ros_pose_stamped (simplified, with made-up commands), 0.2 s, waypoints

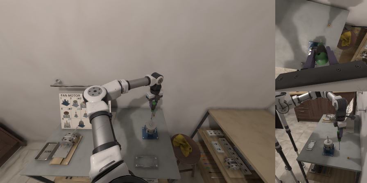R 723 -254 222, 0 0 -100, 17 -98 0, 33. Base. Camera 254 -21 713, 79 -19 -58, -23 -97 0
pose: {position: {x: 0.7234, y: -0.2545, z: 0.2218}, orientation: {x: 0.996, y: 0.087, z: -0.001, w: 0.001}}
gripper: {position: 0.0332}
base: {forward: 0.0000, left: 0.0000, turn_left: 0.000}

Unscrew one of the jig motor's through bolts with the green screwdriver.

pose: {position: {x: 0.7000, y: -0.2623, z: 0.2578}, orientation: {x: 0.995, y: -0.100, z: -0.001, w: 0.001}}
gripper: {position: 0.0237}
base: {forward: 0.0001, left: 0.0000, turn_left: 0.000}
